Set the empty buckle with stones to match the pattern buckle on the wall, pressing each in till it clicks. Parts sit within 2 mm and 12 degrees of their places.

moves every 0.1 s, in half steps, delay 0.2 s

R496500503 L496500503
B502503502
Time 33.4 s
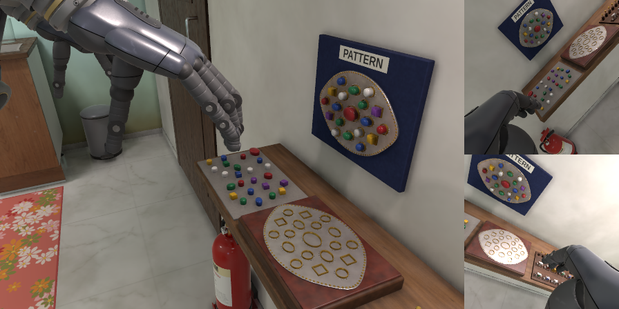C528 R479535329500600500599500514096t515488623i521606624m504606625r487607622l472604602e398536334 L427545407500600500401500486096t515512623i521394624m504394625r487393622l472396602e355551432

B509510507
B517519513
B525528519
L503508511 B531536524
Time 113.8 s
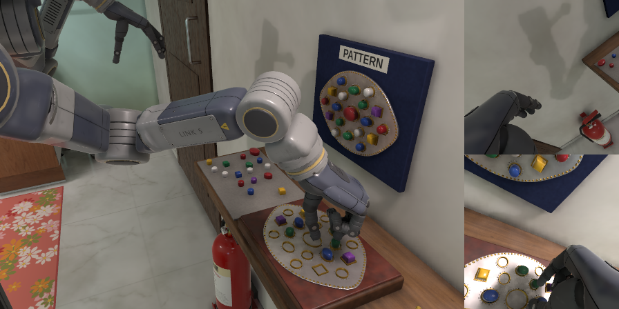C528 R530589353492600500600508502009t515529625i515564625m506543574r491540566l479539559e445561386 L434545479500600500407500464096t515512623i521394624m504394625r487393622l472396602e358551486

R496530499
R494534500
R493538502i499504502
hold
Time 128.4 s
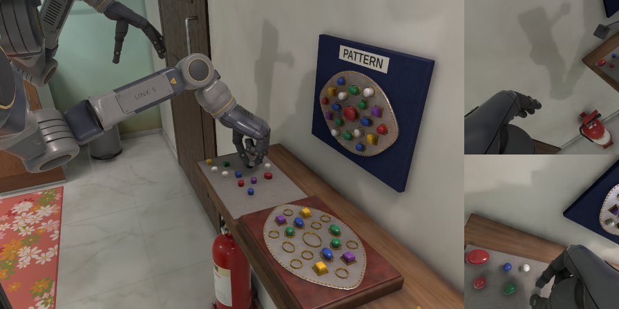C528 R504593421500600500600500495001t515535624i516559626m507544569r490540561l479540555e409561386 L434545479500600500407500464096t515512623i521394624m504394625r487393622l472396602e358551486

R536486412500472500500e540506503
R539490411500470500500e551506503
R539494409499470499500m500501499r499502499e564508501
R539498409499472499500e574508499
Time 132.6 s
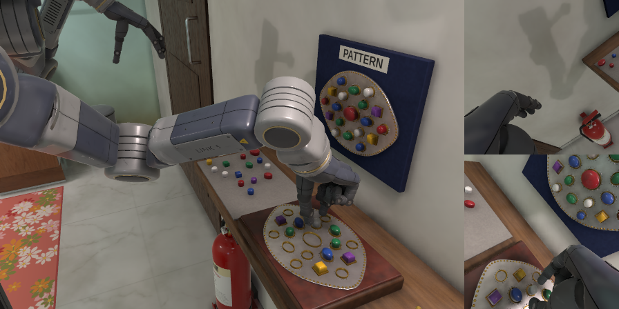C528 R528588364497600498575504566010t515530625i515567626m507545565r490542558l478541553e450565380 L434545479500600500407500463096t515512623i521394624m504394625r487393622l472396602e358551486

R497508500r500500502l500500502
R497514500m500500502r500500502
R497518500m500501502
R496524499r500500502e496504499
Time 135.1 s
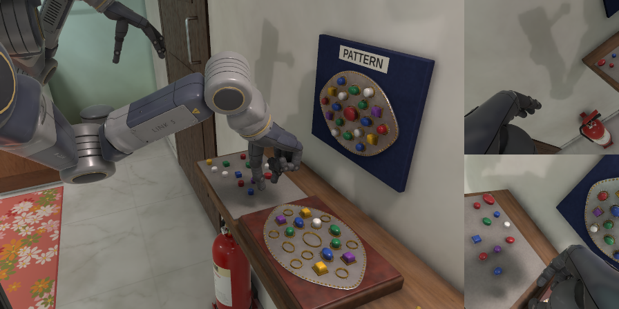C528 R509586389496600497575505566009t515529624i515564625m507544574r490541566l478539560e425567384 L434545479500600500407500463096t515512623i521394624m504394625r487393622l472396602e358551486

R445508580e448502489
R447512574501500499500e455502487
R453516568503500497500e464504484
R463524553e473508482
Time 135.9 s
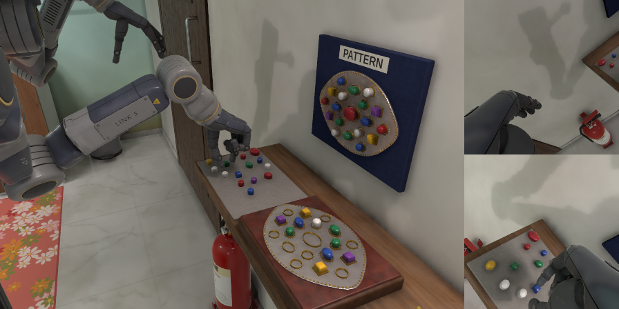C528 R490591418499600499575502566009t515529625i515564625m507544574r490541566l478539560e404570377 L434545479500600500407500463096t515512623i521394624m504394625r487393622l472396602e358551486

hold
hold
hold
R499512501
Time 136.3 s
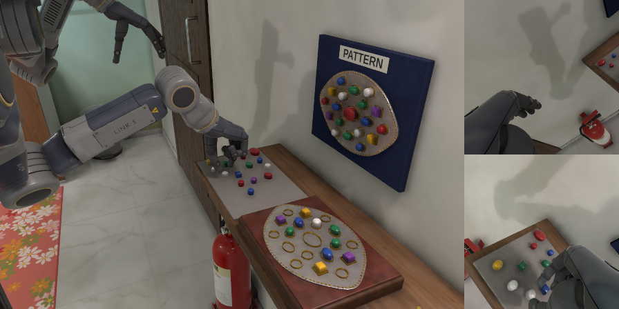C528 R488595420500600500575500566009t515529625i515564625m507544574r490541566l478539560e403572375 L434545479500600500407500464096t515512623i521394624m504394625r487393622l472396602e358551486

R499522501
R497520500
R497514500
R497508500
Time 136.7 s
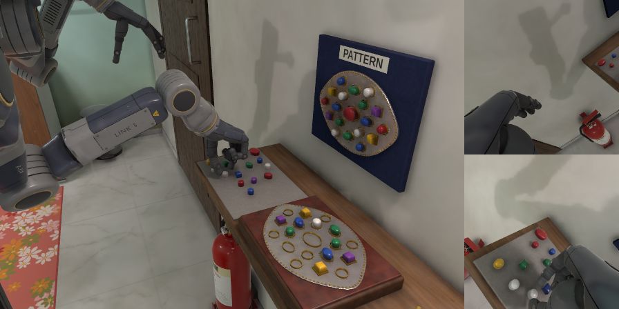C528 R489597420500600500575500566009t515529625i515564625m507544574r490541566l478539560e403573373 L434545479500600500407500463096t515512623i521394624m504394625r487393622l472396602e358551486

hold
hold
Rt500504500i500496500
Rt500505500i500495500
Rt500505500i500495500
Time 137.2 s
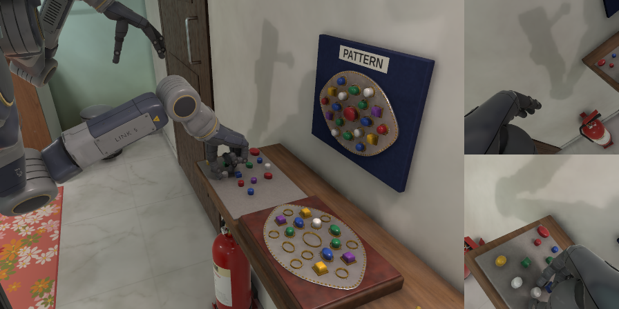C528 R489600420500600500575500566009t515529625i515564625m507544574r490541566l478539560e403574372 L434545479500600500407500463096t515512623i521394624m504394625r487393622l472396602e358551486

Rt500505500i500495500
Rt500502499i500497499
Rt501506498i501493498m500500498r500500498l501500498
R499500501t501507497i501493497m500500497r500500497
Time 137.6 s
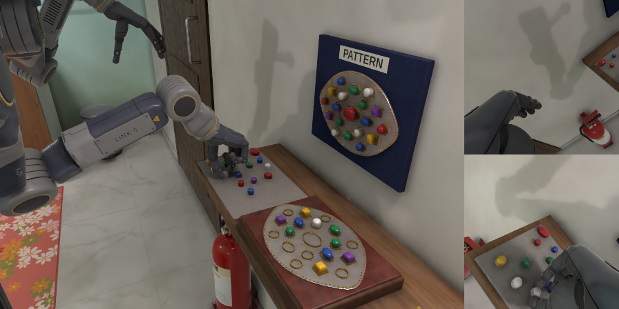C528 R489599420500600500575500566003t515534625i515560626m507544574r490541566l478539560e403574372 L434545479500600500407500463096t515512623i521394624m504394625r487393622l472396602e358551486

R499488501t501509498i501492498m500500497l501500497
R500474497m500500497r500500497
R503462484m500500497r500500497l500500498
R512456468m500500497l500500498
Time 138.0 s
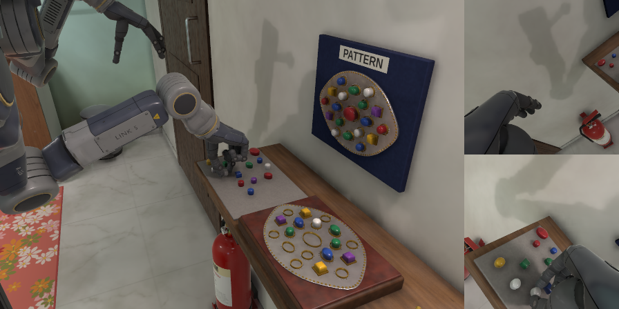C528 R489598420500600500575500566002t515534624i516559626m507544571r490540564l479540557e403573373 L434545479500600500407500463096t515512623i521394624m504394625r487393622l472396602e358551486

R522462445m500500497r500500497l500500498e525488523
R531470426e534494519
R536478414m500500497r500501497l501501498e545500516
R542486408e555502514
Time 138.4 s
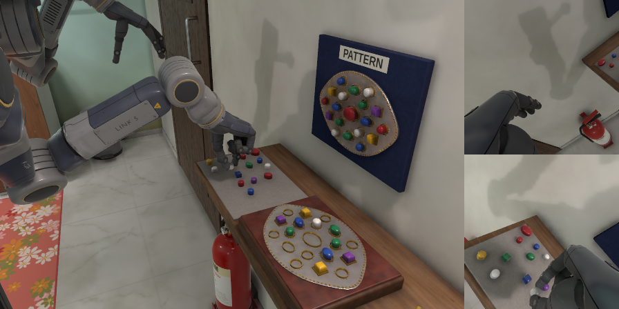C528 R492590412500600500575500566002t515535625i516559626m507544568r490540561l479540555e406571377 L434545479500600500407500463096t515512623i521394624m504394625r487393622l472396602e358551486

R541492406e562500512
R541494406m500500499r500501499l500501499e567500509
R540496407e574500507
R540498407e581498503
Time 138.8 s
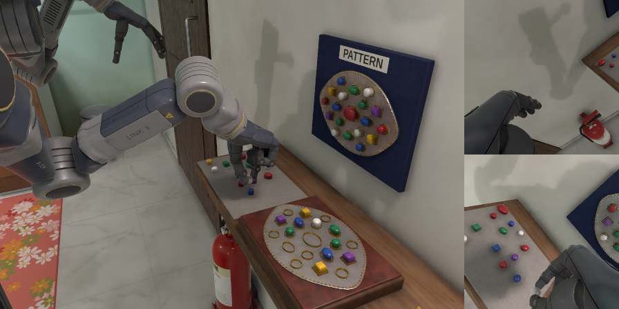C528 R503586390500600500575500566002t515535625i516559626m507544565r490541558l479541553e416571379 L434545479500600500407500463096t515512623i521394624m504394625r487393622l472396602e358551486

R540500407e585496498
R542502408e587494492
R539504411e586494485
R535504419e578494479
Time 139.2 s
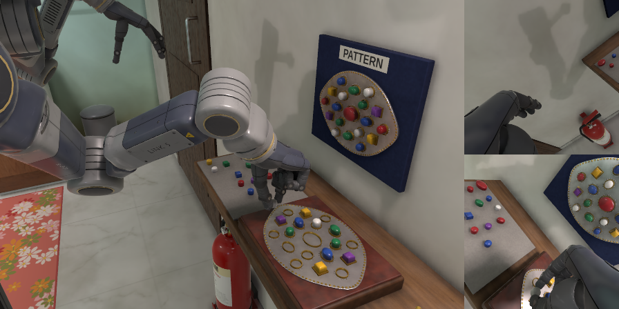C528 R512586369500600500575500566002t515535625i516559626m507544565r490542558l479541552e433571379 L434545479500600500407500464096t515512623i521394624m504394625r487393622l472396602e358551486

R529508432e564494477
R524510446e548496479
R514514467e527500484
R505516483
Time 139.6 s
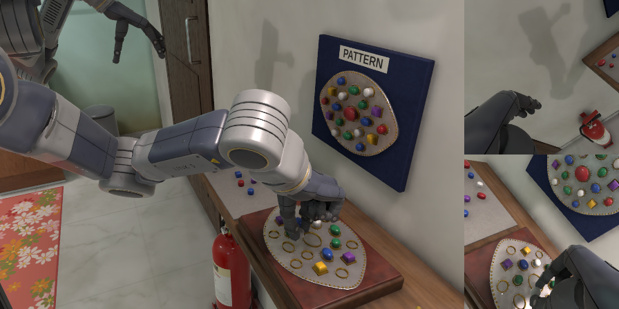C528 R520587352500600500575500566002t515535625i516559626m507544565r490542558l479541552e449570375 L434545479500600500407500463096t515512623i521394624m504394625r487393622l472396602e358551486

R500510492
hold
R497500503
hold
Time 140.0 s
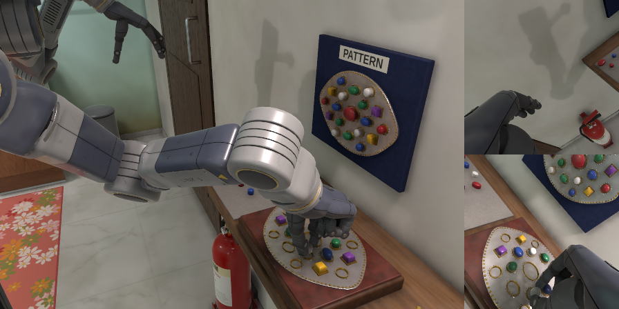C528 R522590348500600500575500566002t515535625i516559626m507544565r490542558l479541552e452571373 L434545479500600500407500463096t515512623i521394624m504394625r487393622l472396602e358551486

hold
R497504500
R499510501
R499510501
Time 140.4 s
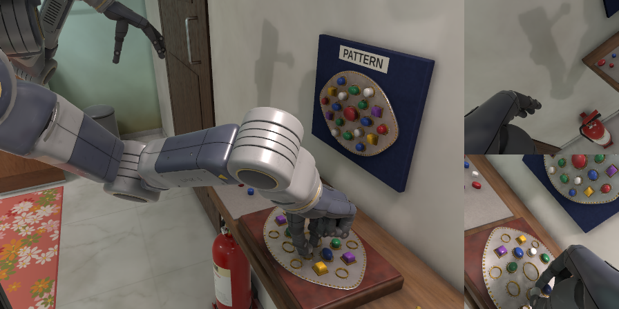C528 R522590348500600500575500566002t515535625i516559626m507544565r490542558l479541552e452571373 L434545479500600500407500463096t515512623i521394624m504394625r487393622l472396602e358551486

R497508500t500506498i501494498
Rt500502499i500498499
Rt500499500i500501500
Rt500498500i500502500
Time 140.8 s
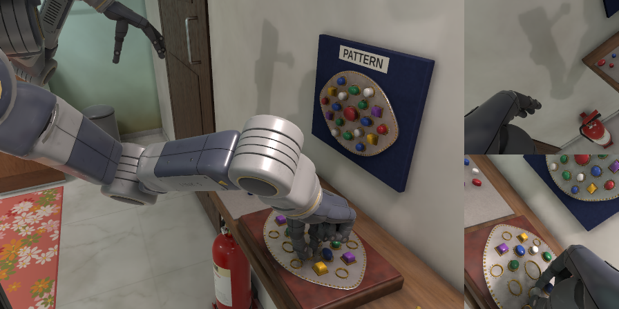C528 R522592348500600500575500566002t515534625i516559626m507544565r490542558l479541552e451572372 L434545479500600500407500464096t515512623i521394624m504394625r487393622l472396602e358551486

Rt500497500i499504500
Rt500495500i499505500
Rm500499503r500500502l500498502
Rt500495500i500502500m500498504l500499504
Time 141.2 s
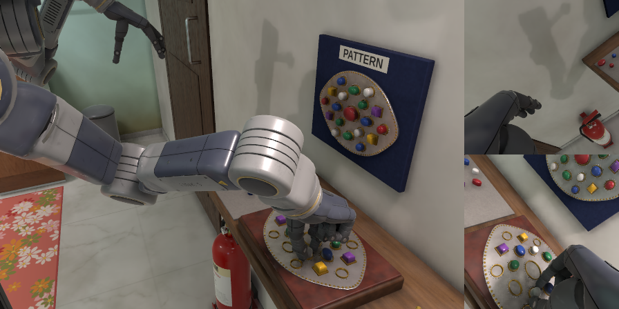C528 R522592348500600500575500566005t515533624i515562626m507544565r490542558l479541552e451572372 L434545479500600500407500463096t515512623i521394624m504394625r487393622l472396602e358551486

Rt500495501m499500507r500499506
Rt500495501i500499500m499500505l500500503
Rt500495501m500501504r500499505
Rt500494501m500500502r500500502l500500502
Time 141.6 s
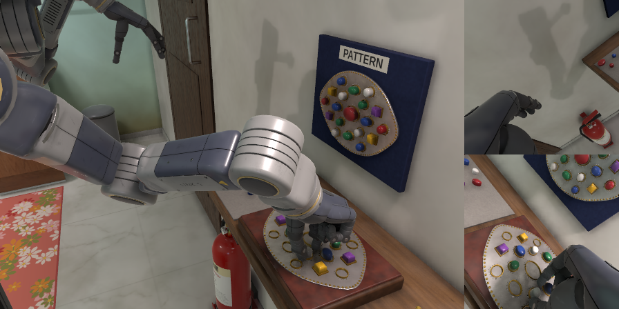C528 R522592348500600500575500566007t515532624i515565626m506543570r490541562l478540556e451572372 L434545479500600500407500463096t515512623i521394624m504394625r487393622l472396602e358551486

Rm500500502r500500502
R496498502t500493501m500500502
R496488502l500499501
R494478497
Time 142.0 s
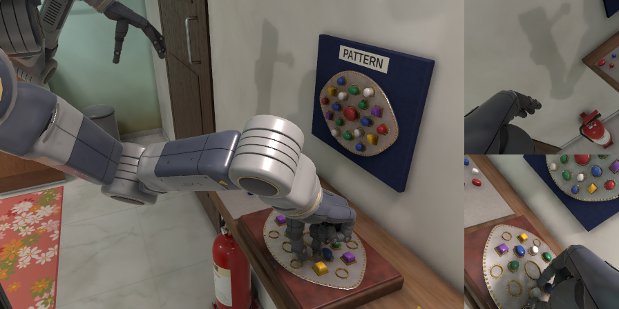C528 R522592348500600500575500566007t515531624i515564626m506543573r490541565l478540558e451572372 L434545479500600500407500463096t515512623i521394624m504394625r487393622l472396602e358551486

R490478493496500504500t500501500
R482484490492500509500t500504500l501500501
R485492489492500509500
R490498493495500506500
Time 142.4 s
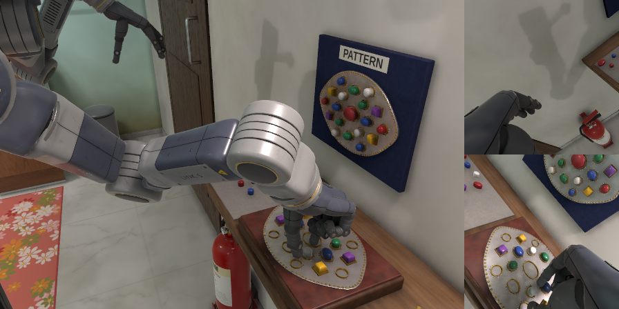C528 R520589347497600498575504566012t515526625i515564626m506543574r490541566l478539559e453571372 L434545479500600500407500464096t515512623i521394624m504394625r487393622l472396602e358551486

R493504499
R497508500t500501500
R499512501
R497518500
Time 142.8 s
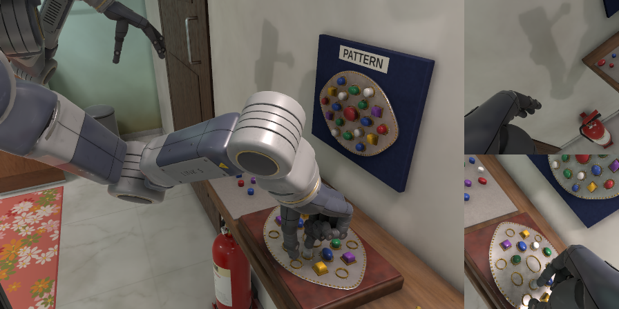C528 R519588345493600495575509566009t515529625i515564626m506543574r490541566l479539560e454571372 L434545479500600500407500463096t515512623i521394624m504394625r487393622l472396602e358551486

R496526499i500502500
R497532497e492506500
R496534496
R493536496i499507502
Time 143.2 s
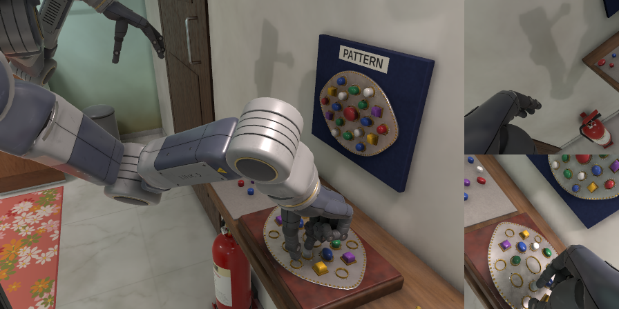C528 R519589346495600495575506566007t515530625i516560625m506543574r490541566l479539560e453571371 L433545479500600500407500463096t515512623i521394624m504394625r487393622l472396602e358551486

R491536495i499508503
Ri498510504
Ri498512505
Ri498513505
R490532493i498515505
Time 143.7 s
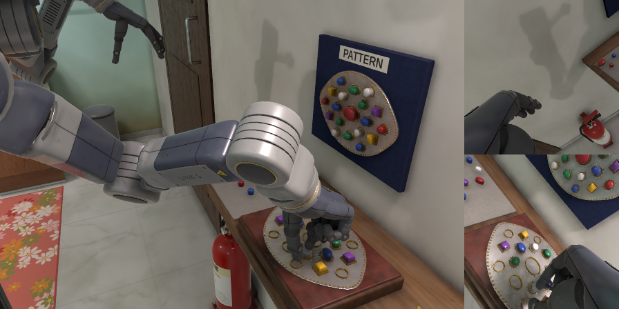C528 R520590346497600496575505566005t515530625i516558623m506543574r490541566l479539560e453571372 L433545479500600500407500463096t515512623i521394624m504394625r487393622l472396602e358551486

R490514493i498516504
R491494498i498517504
R499486513496500504500i498515503
R507480531i499504500
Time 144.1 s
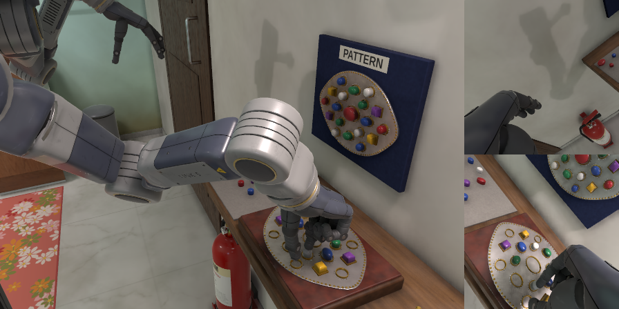C528 R519589346496600496575506566007t515530625i516561625m506543574r490541566l479539560e454571372 L433545479500600500407500464096t515512623i521394624m504394625r487393622l472396602e358551486

R513482552i501492498
R521490564i501490498
R522500560
R517506547i500497499e494488516
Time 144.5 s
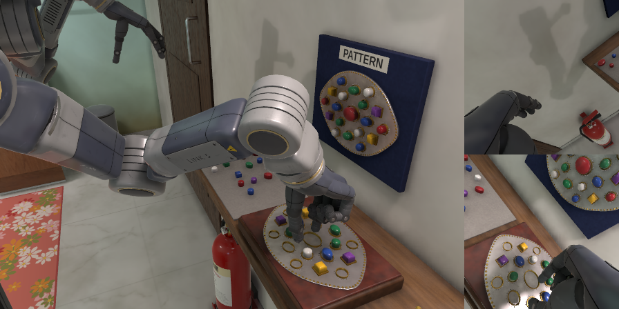C528 R522586354494600494575509566011t515530625i515569627m506543575r490541566l479539560e453569374 L434545479500600500407500463096t515512623i521394624m504394625r487393622l472396602e358551486

R509508529
R504508514
R499510504
R496512502
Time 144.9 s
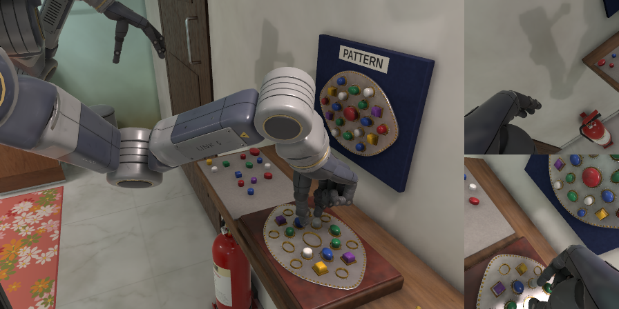C528 R526587362493600494575509566009t515530625i515564625m506543574r490541566l479539560e451567378 L434545479500600500407500464096t515512623i521394624m504394625r487393622l472396602e358551486

R497516500
R499520499
R499528499
R497536497
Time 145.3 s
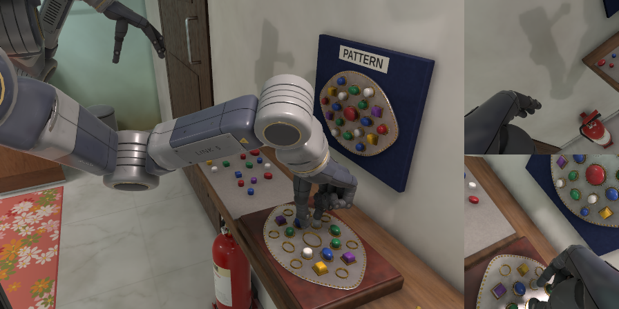C528 R526589363494600495575508566008t515530625i515562625m506543574r490541566l479539560e450568377 L433545479500600500407500463096t515512623i521394624m504394625r487393622l472396602e358551486

R494540495i499505502
R493542493i499508503
R491542492i498510504
Ri498512505
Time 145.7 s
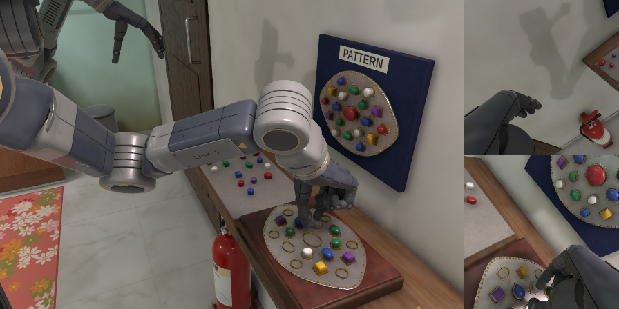C528 R527590364497600496575505566005t515530625i516557622m506543574r490541566l479539560e449569376 L433545479500600500407500463096t515512623i521394624m504394625r487393622l472396602e358551486

R490542491i498514505
Ri498516505
R490538491i497518505
R490516491i497519505
R488494495i497520505
R489486512496502504500i498518503
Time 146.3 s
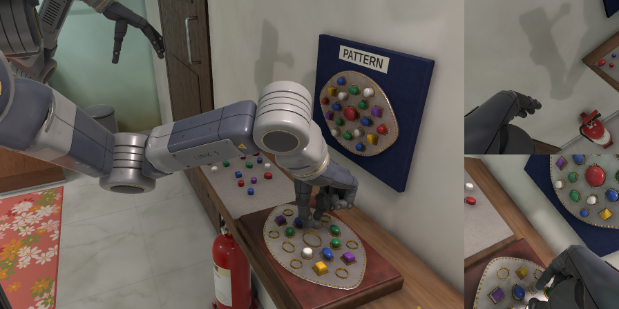C528 R527590364497600496575505566005t515530625i516557623m506543574r490541566l479539560e449569376 L433545479500600500407500463096t515512623i521394624m504394625r487393622l472396602e358551486

R486482533499504501500i499508501e485488516
R476484554500508500500i501492499e466490523
R471490568500514497500i501488498e450498520
R469494580500516497500e440502516
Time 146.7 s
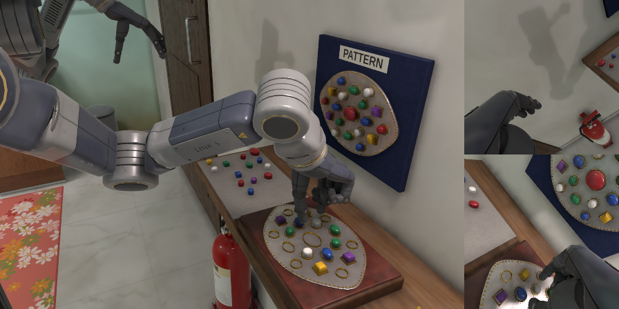C528 R525587366494600495576508565015t515530625i514576628m506543575r490541566l479539560e448568378 L434545479500600500407500464096t515512623i521394624m504394625r487393622l472396602e358551486

R467496591501516499500e438500515
R466498595501514499500i500498499e441498512
R466500595500514497500e445498510
R466500595501516496500e451496507
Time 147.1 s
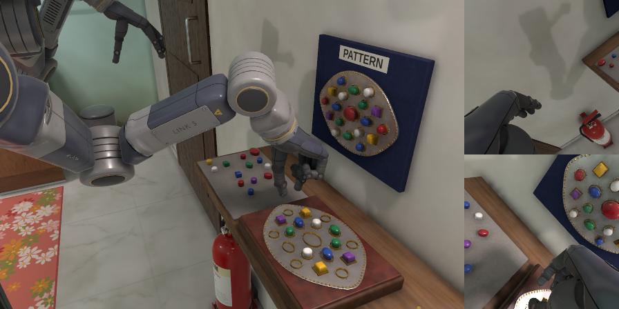C528 R519586383494600496583507556009t515530625i515565626m506543574r490541566l479539560e435568382 L434545479500600500407500463096t515512623i521394624m504394625r487393622l472396602e358551486

R466502595503516497500e456492507
R466502593503514497500e464488508
R466504593500514497500
R466506595500516497500
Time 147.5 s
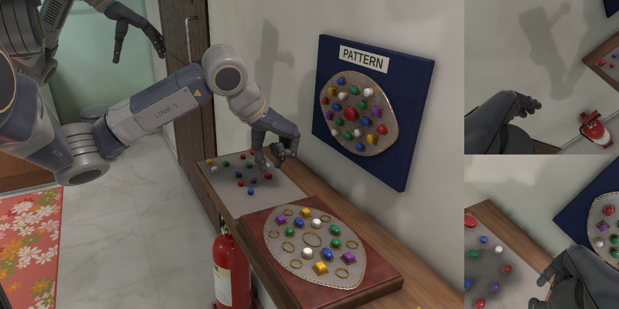C528 R512586405496600497589505546008t515530625i515564625m506543574r490541566l479539560e422567384 L434545479500600500407500463096t515512623i521394624m504394625r487393622l472396602e358551486

R466508595503516497500
R467512588503516497500
R470516578501516499500
R475524564501514499500e498486511
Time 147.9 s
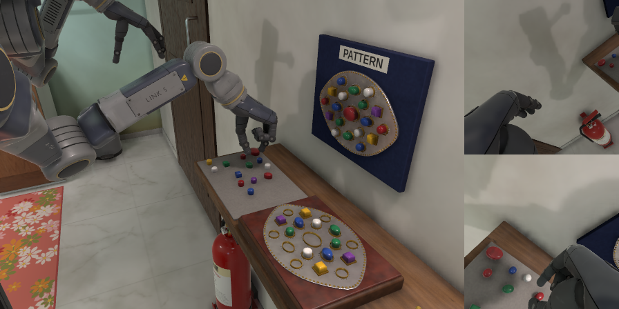C528 R505587425498600498594503535008t515530625i515564625m506543574r490541566l479539560e416564385 L434545479500600500407500463096t515512623i521394624m504394625r487393622l472396602e358551486

R483528546503514497500
R487528526503512497500
R495526509501510499500
hold
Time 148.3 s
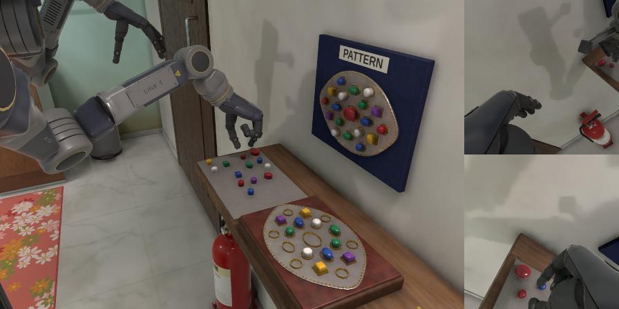C528 R500592440499600500597501524008t515530625i515564625m506543574r490541566l479539560e414562387 L434545479500600500407500464096t515512623i521394624m504394625r487393622l472396602e358551486

R497504500
hold
hold
R497512500
R499522499
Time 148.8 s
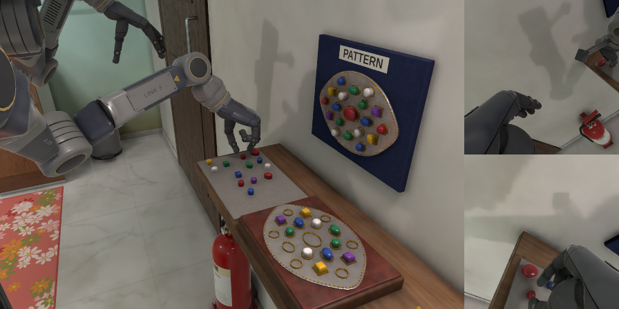C528 R500595441500600500598500520008t515530625i515564625m506543574r490541566l479539560e414563386 L434545479500600500407500464096t515512623i521394624m504394625r487393622l472396602e358551486

R499522499499502499500
R497516500
hold
hold
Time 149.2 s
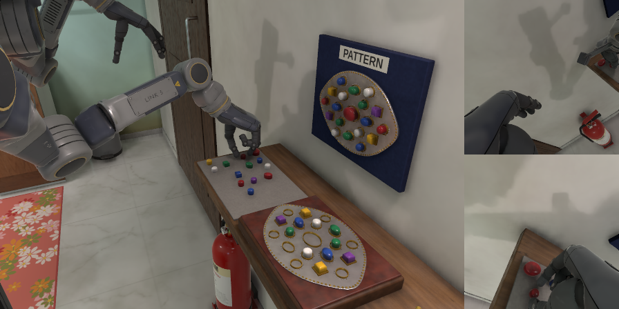C528 R500599441500600500598500519008t515530625i515564625m506543574r490541566l479539560e415565385 L434545479500600500407500463096t515512623i521394624m504394625r487393622l472396602e358551486

Rt500505500i500496500
hold
Rt500506500i501495500
Rt500505499i501495500
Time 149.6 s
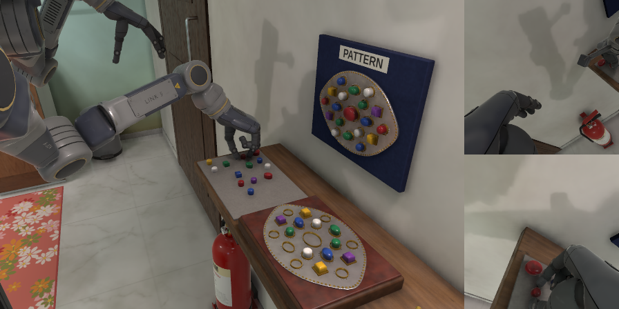C528 R500600441500600500598500519006t515531625i515562625m506543574r490541566l479539560e415565385 L434545479500600500407500463096t515512623i521394624m504394625r487393622l472396602e358551486

Ri500497499m500500499l500500499
Rt501508497i501493497m500500497r500500497l500500497
R497500500
R497488500500498500500t501509498i501493498m500500497
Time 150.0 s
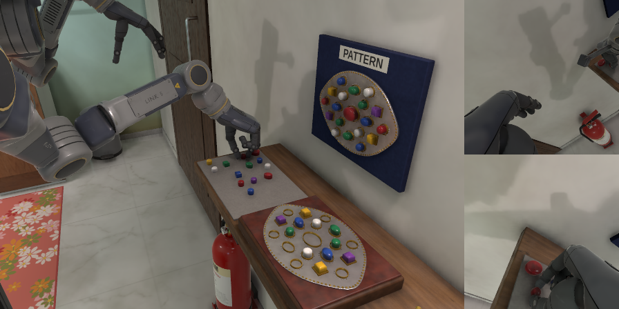C528 R500600441500600500598500519002t515534625i516559626m507543574r490541566l479539559e415565385 L434545479500600500407500463096t515512623i521394624m504394625r487393622l472396602e358551486

R500474497m500500497r500500497l501500498
R502460486500496500500m500500497l501501498
R505454467500494500500
R514458443500494500500t500507498i501492498m500500497r500500497l500500498e497498500
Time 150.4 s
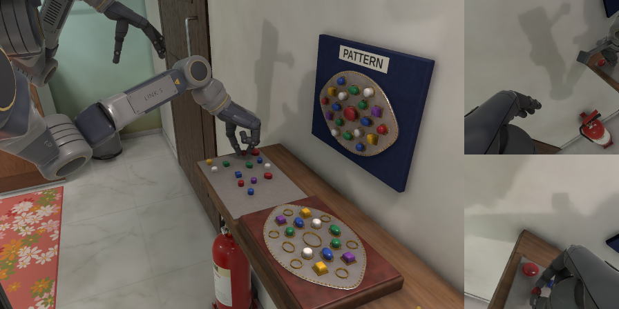C528 R500597440500600500598500520001t515535625i516560625m507544571r490540563l479539557e415564386 L434545479500600500407500464096t515512623i521394624m504394625r487393622l472396602e358551486

R521470420500494500500e501506496
R525480407500494500500m500500497l500500498e507514490
R524486401499496499500t501507498m500500497r499501498
R526490399499496499500
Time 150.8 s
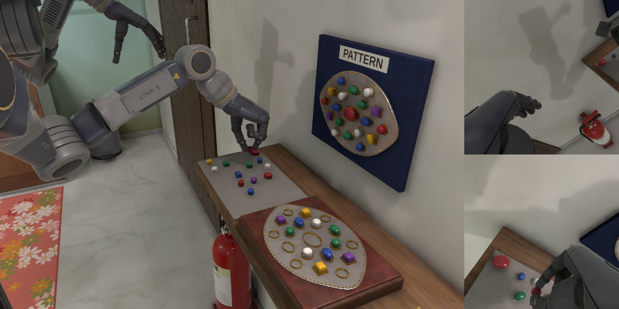C528 R504588425500600500597500525001t515535625i516559626m507544567r491540559l479540554e414565385 L434545479500600500407500464096t515512623i521394624m504394625r487393622l472396602e358551486

R527496398500494500500m500501499l500501499
R527498398499494501500e531512493
R527500401499494501500e535508497
R525504407500494500500e539510492
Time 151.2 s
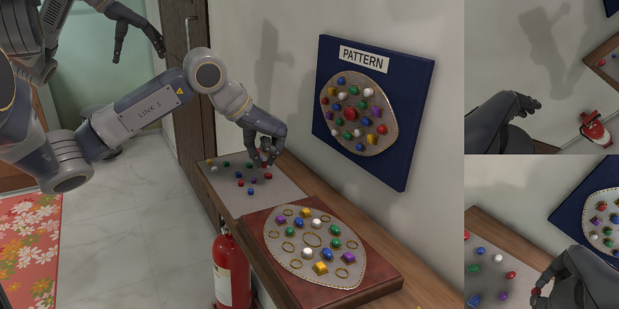C528 R510586403500600500596500529001t515535625i516559626m507544565r490541558l478541552e417570381 L434545479500600500407500464096t515512623i521394624m504394625r487393622l472396602e358551486

R522506412500494500500e541512491
R519508425499494499500e539510492
R514512440
R509514463500496500500
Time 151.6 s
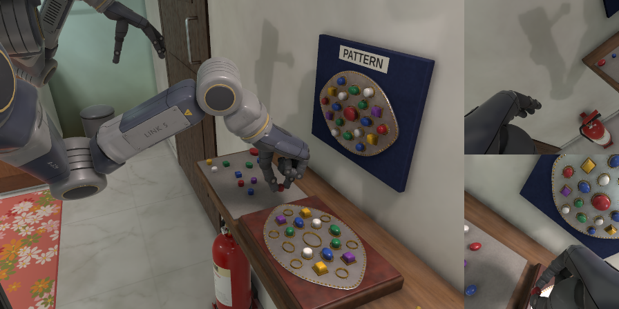C528 R516587382500600500594500534002t515535625i516559626m507545565r490541558l478541552e424572379 L434545479500600500407500463096t515512623i521394624m504394625r487393622l472396602e358551486

R503516481
R498510493
hold
hold
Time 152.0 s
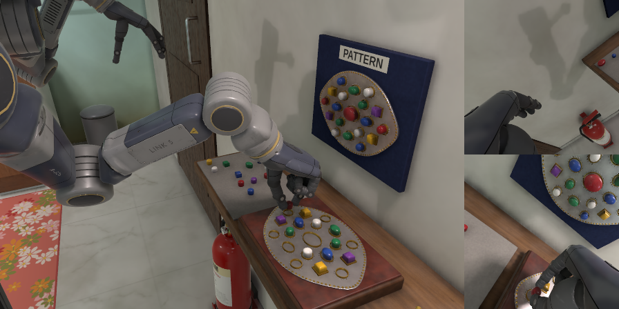C528 R518590375500600500593500536002t515535625i516559626m507545565r490541558l478541552e428574377 L434545479500600500407500464096t515512623i521394624m504394625r487393622l472396602e358551486

R496506502
R496512502500498500500
R496510502
R496508502t501506498i501494498r500501500
